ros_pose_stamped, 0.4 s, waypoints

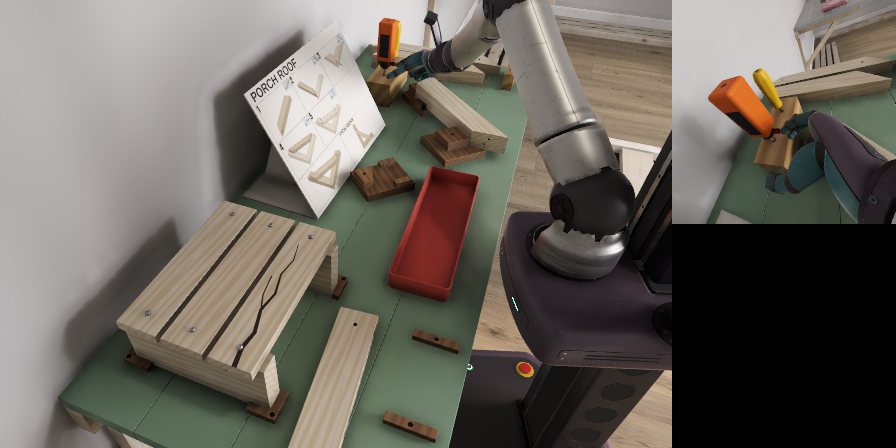R 315 -701 111, 80 -24 -56, -38 -91 -15, 69, tips 15 5 124, 24 89 125, 6 89 125, -10 40 66, -22 39 60. Base. Camera 420 599 721, 3 -74 -67, -100 -5 0
pose: {position: {x: 0.3148, y: -0.7006, z: 0.1110}, orientation: {x: 0.858, y: -0.206, z: 0.470, w: 0.027}}
gripper: {position: 0.0695}
thumb: {thumb_x: 0.0150, thumb_y: 0.0046, thumb_z: 0.1244}
index: {index_x: 0.0238, index_y: 0.0890, index_z: 0.1252}
middle: {middle_x: 0.0060, middle_y: 0.0892, middle_z: 0.1253}
ring: {ring_x: -0.0097, ring_y: 0.0404, ring_z: 0.0662}
little: {little_x: -0.0216, little_y: 0.0393, little_z: 0.0599}
base: {forward: 0.0000, left: 0.0000, turn_left: 0.000}

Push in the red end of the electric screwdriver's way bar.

pose: {position: {x: 0.3318, y: -0.7068, z: 0.1110}, orientation: {x: 0.857, y: -0.206, z: 0.471, w: 0.028}}
gripper: {position: 0.0697}
thumb: {thumb_x: 0.0152, thumb_y: 0.0048, thumb_z: 0.1244}
index: {index_x: 0.0239, index_y: 0.0892, index_z: 0.1252}
middle: {middle_x: 0.0060, middle_y: 0.0887, middle_z: 0.1249}
ring: {ring_x: -0.0098, ring_y: 0.0399, ring_z: 0.0662}
little: {little_x: -0.0210, little_y: 0.0391, little_z: 0.0598}
